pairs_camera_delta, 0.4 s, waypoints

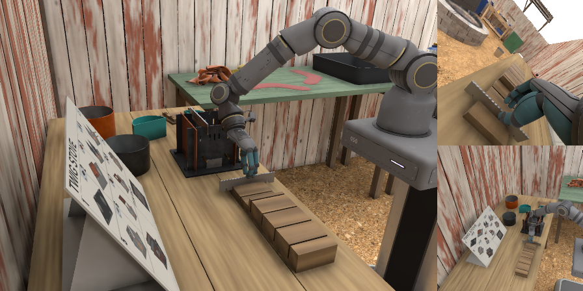R 77 69 930, 4 97 25, 37 22 -90, 18, tips 12 24 105, 18 55 105, 4 55 105. Base. Camera 497, 3 -91 -41

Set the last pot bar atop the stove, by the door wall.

position x=+0 y=+14 z=+6 rotation rx=+0.0 ry=+0.0 rz=+0.1 grip=-1 thumb thumb_x=+0 thumb_y=+0 thumb_z=+0 index index_x=+0 index_y=+0 index_z=+0 middle middle_x=+0 middle_y=+0 middle_z=+0 | base forward=+0 left=+0 turn_left=+0.0
